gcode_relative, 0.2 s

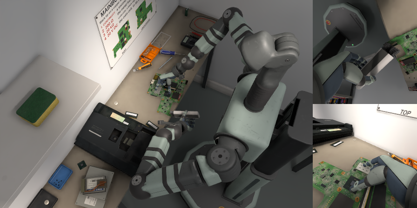R 472 -151 767, -6 58 -81, 99 11 0, 46, tips 13 -2 106, 16 77 107, 5 38 53, -9 36 47. L 286 -47 805, 13 -98 -18, 42 -11 90, 36, tips 13 -13 105, 17 -61 105, 4 -62 105, -10 -63 102. Base. Camera 130 523 1971, 24 -42 -87, -90 -44 -4

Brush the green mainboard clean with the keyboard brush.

T1 G91 G1 X0.0 Y0.0 Z0.0 A0.0 B0.0 C0.0 S31.7
T2 G91 G1 X-9.5 Y-0.4 Z1.9 A0.0 B0.0 C0.0 S20.9
T2 M100 (thumb) -0.5 4.5 3.9
T2 M100 (index) 0.5 -2.1 1.5
T2 M100 (middle) -0.1 -1.1 1.0
